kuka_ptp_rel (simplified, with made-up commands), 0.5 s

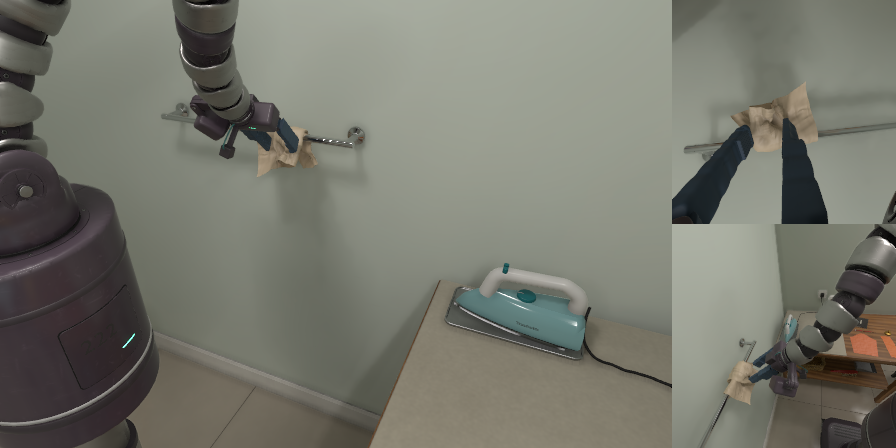R joints -78 11 24 35 -5 -9 -58, 74 598 1179, -13 73 -67, -98 -18 1, 53. Torso joints 439. Camera 689 -321 1599, -37 77 -52, 91 42 -2

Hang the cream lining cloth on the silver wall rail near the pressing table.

PTP_REL {A1 -0.22, A2 -4.66, A3 -7.11, A4 0.62, A5 14.07, A6 2.47, A7 6.13}
GRIP(69.9)
